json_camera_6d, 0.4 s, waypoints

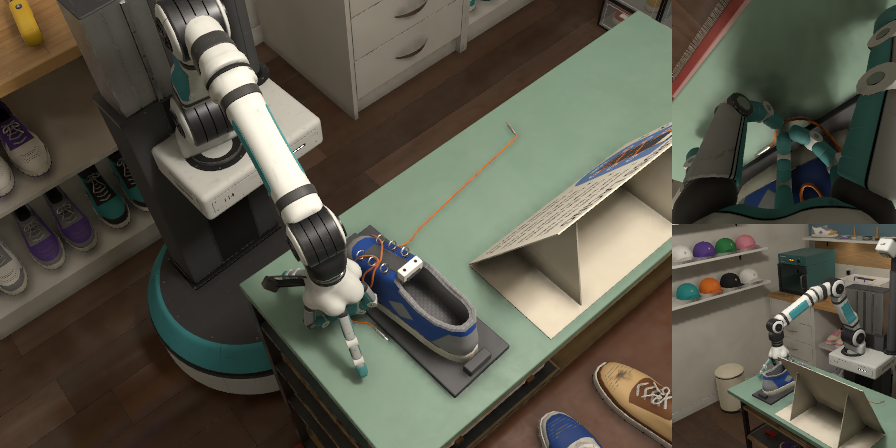R 9 152 1242, 15 53 83, 81 -55 21, 13, tips 0 -14 133, 113 -36 129, 8 11 133, -9 12 133, -113 -36 129. Base. Camera 1114, -8 -58 -81
{"arm": {"position": [0.009, 0.152, 1.242], "rotation": [-0.572, -0.641, 0.512, 0.807, -0.553, 0.209], "gripper": 0.013, "thumb": [0.000, -0.014, 0.133], "index": [0.113, -0.036, 0.129], "middle": [0.008, 0.011, 0.133], "ring": [-0.009, 0.012, 0.133], "little": [-0.113, -0.036, 0.129]}, "base": [0.000, 0.000, 0.000]}

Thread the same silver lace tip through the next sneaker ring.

{"arm": {"position": [0.012, 0.159, 1.256], "rotation": [-0.563, -0.654, 0.505, 0.814, -0.544, 0.203], "gripper": 0.013, "thumb": [0.000, -0.014, 0.133], "index": [0.113, -0.036, 0.129], "middle": [0.008, 0.011, 0.132], "ring": [-0.009, 0.012, 0.133], "little": [-0.113, -0.037, 0.129]}, "base": [0.000, 0.000, 0.000]}
